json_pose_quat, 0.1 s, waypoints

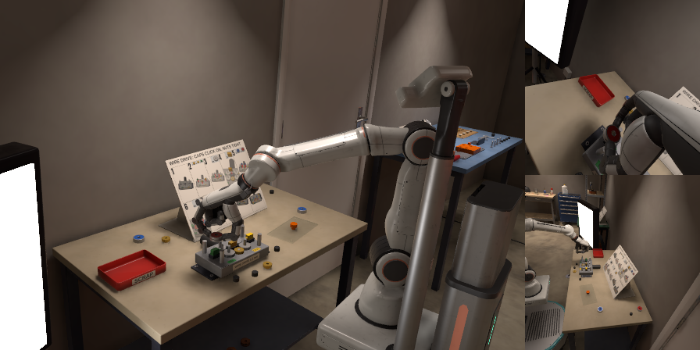R 510 258 125, 0 1 -100, 96 28 0, 18, tips 24 40 154, 24 94 156, 9 64 89, -14 61 79, -31 60 72. Base. Camera -326 1218 794, 55 -77 -34, -80 -60 6
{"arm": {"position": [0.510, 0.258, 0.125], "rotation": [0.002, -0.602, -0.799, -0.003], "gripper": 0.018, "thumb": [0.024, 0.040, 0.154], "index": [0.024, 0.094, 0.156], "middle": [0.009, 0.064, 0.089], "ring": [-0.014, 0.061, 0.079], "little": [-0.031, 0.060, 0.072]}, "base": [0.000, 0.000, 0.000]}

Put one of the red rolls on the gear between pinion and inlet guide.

{"arm": {"position": [0.516, 0.198, 0.105], "rotation": [-0.001, -0.588, -0.809, 0.001], "gripper": 0.004, "thumb": [0.025, 0.049, 0.151], "index": [0.025, 0.085, 0.152], "little": [-0.030, 0.059, 0.073]}, "base": [0.000, -0.001, 0.000]}
